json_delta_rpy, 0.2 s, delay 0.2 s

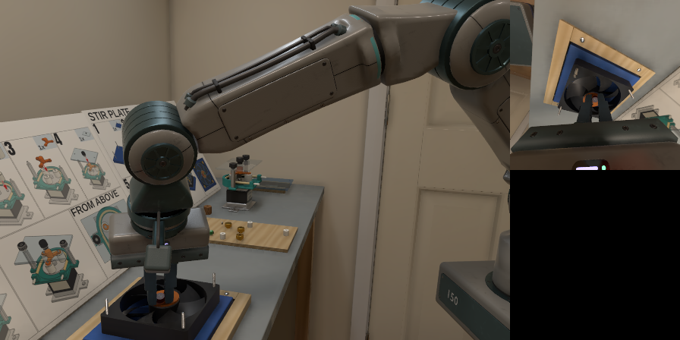R 679 83 63, 6 -34 -94, 98 19 0, 10. Base. Camera 609 585 341, -10 -97 -22, -100 10 2

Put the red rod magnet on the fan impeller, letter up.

{"arm": {"position": {"x": 0.1, "y": -2.0, "z": -1.4}, "rotation": {"roll": 6.6, "pitch": 1.3, "yaw": 0.1}, "grip": 0.00}}
